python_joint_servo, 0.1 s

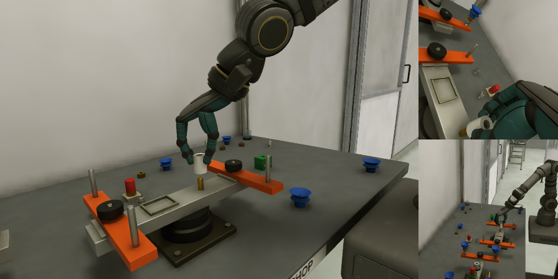R joints -15 0 31 123 -30 25 44, 369 282 125, 0 0 -100, 91 42 0, 15, tips 13 25 104, 18 51 106, 3 53 106. Torso joints 519. Base. Camera 58 506 247, 76 -61 -23, -63 -77 -6
arm.servo_j([-0.263, 0.001, 0.535, 2.138, -0.516, 0.445, 0.768])
arm.gripper.move(0.015)
arm.move_thumb(0.013, 0.025, 0.104)
arm.move_index(0.018, 0.051, 0.106)
arm.move_middle(0.003, 0.053, 0.106)
torso.move(0.519)
base.move(0.000, 0.000, 0.000)

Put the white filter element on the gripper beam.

arm.servo_j([-0.268, 0.007, 0.540, 2.146, -0.546, 0.438, 0.803])
arm.gripper.move(0.000)
arm.move_thumb(0.013, 0.031, 0.103)
arm.move_index(0.018, 0.047, 0.104)
arm.move_middle(0.003, 0.051, 0.105)
